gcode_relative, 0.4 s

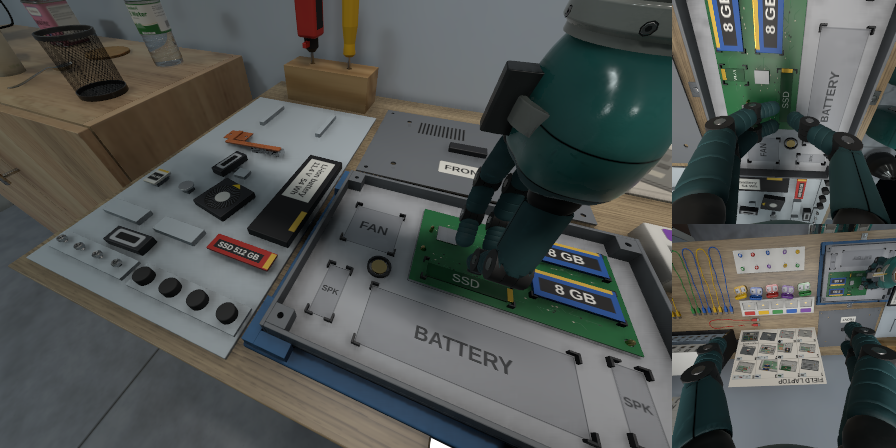R 398 -388 485, 0 0 -100, 0 100 0, 126, tips 0 -75 146, 12 74 147, -12 74 147. L 336 -39 65, 1 0 -100, -100 1 -1, 8, tips 0 12 143, 12 -13 145, -12 -13 145. Base. Head 22 49. Camera 179 29 236, 61 24 -75, 37 -93 0

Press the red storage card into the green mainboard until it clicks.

T2 G91 G1 X-22.5 Y107.7 Z0.4 A-0.1 B0.3 C0.1 S17.6
T2 M100 (thumb) 0.0 0.6 1.1
